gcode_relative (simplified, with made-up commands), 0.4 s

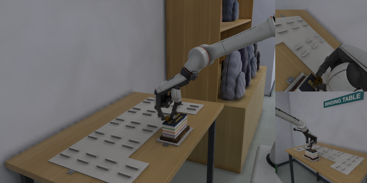R 540 64 101, 0 1 -100, 98 19 1, 4, tips 14 48 177, 28 84 178, 9 63 100, -14 58 89, -30 57 80. Base. Camera 137 1026 542, 47 -83 -30, -88 -48 -5

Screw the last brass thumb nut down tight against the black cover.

G91 G1 X0.0 Y0.0 Z0.0 A0.0 B0.0 C0.0 S5.8
M100 (thumb) 1.4 -11.2 2.3
M100 (index) -3.4 10.7 2.5
